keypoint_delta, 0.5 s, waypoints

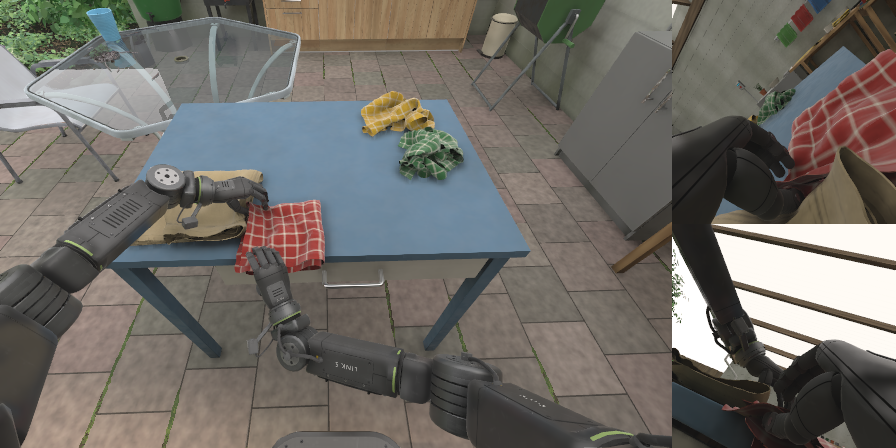R -176 533 343, -54 24 81, -2 -96 27, 20, tips 13 23 104, 18 56 105, 3 56 105, -11 56 102, -23 58 92. L -187 522 483, 38 91 16, -84 41 -36, 20, tips 12 -23 104, 18 -56 105, 3 -56 105, -10 -56 102, -23 -57 92. Base. Head 0 50. Camera 1344, 0 77 64, 100 0 0

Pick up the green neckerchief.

R535485440502508497498500500t500500500i500500500m500500500r500500499l500500500 L490423504463508487468516504t500500500i499500501m500500500r500500500l500499500 B500500500 E500499
